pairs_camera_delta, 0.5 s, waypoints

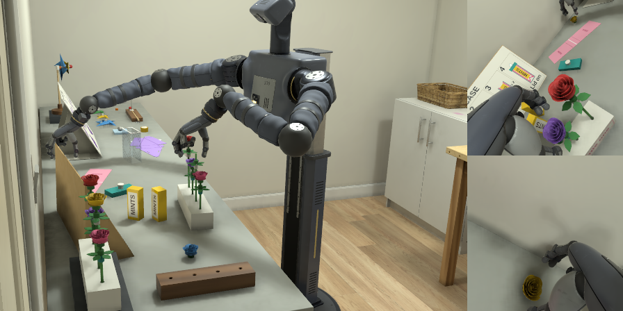R -668 -3 2233, -3 96 29, -98 2 -17, 73, tips 15 3 124, 24 91 126, 6 91 125, -10 40 66, -22 39 59. L -135 -8 1853, -2 96 29, 100 5 -8, 60, tips 15 -9 125, 24 -84 126, 6 -84 125, -10 -40 66, -21 -39 59. Base. Camera 732, 2 -96 -29

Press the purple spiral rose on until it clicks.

R: position x=+0 y=+0 z=+0 grip=+1 thumb thumb_x=+0 thumb_y=+0 thumb_z=+0 index index_x=+0 index_y=+0 index_z=+0 middle middle_x=+0 middle_y=+0 middle_z=+0 ring ring_x=+0 ring_y=+0 ring_z=+0 little little_x=+0 little_y=+0 little_z=+0 | L: position x=-24 y=+1 z=-2 grip=-17 thumb thumb_x=+0 thumb_y=-12 thumb_z=-1 index index_x=-1 index_y=+8 index_z=-1 middle middle_x=+0 middle_y=+8 middle_z=-1 ring ring_x=+0 ring_y=+0 ring_z=+0 little little_x=+0 little_y=+0 little_z=+0 | base forward=+0 left=+0 turn_left=+0.0
